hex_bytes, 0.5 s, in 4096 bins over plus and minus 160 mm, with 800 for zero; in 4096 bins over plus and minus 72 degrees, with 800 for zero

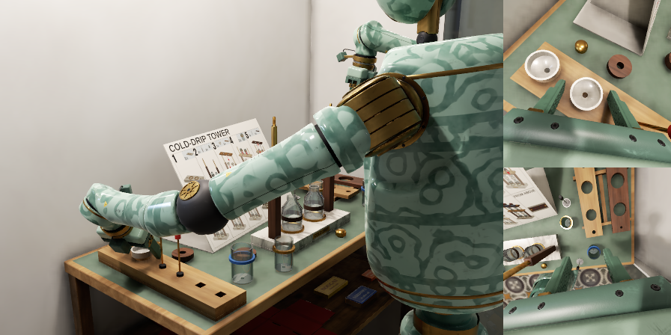R 309 254 1553, -14 98 10, 58 0 82, 54. L -264 515 1107, 20 77 61, 94 2 -34, 72. Base. Camera 564, 0 27 96, 100 2 0

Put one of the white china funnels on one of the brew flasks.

8008008008008008008197FF800803800800800A58800800800
